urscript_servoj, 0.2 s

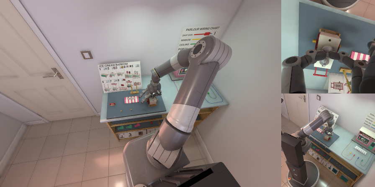R joints 57 40 40 116 -50 45 -92, 501 -180 116, 0 4 -100, 3 100 4, 5, tips 0 -17 158, 30 110 168, 0 11 160, -30 110 168. Torso joints 869. Base. Head -21 52. Camera 10 129 882, 58 -23 -78, -36 -93 0
servoj([0.9865, 0.7029, 0.6965, 2.0221, -0.8674, 0.7839, -1.6072])
rq_move(247)
set_thumb([0.000, -0.017, 0.158])
set_index([0.030, 0.110, 0.168])
set_middle([0.000, 0.011, 0.160])
set_ring([-0.030, 0.110, 0.168])
set_torso([0.869])
set_base([0.000, 0.000, 0.0000])
set_head([-0.3725, 0.9016])

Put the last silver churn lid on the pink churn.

servoj([0.9833, 0.7079, 0.6919, 2.0216, -0.8709, 0.7790, -1.6028])
rq_move(255)
set_thumb([0.000, -0.015, 0.157])
set_index([0.030, 0.110, 0.167])
set_middle([0.000, 0.008, 0.159])
set_base([0.000, 0.000, 0.0003])
set_head([-0.3708, 0.9018])
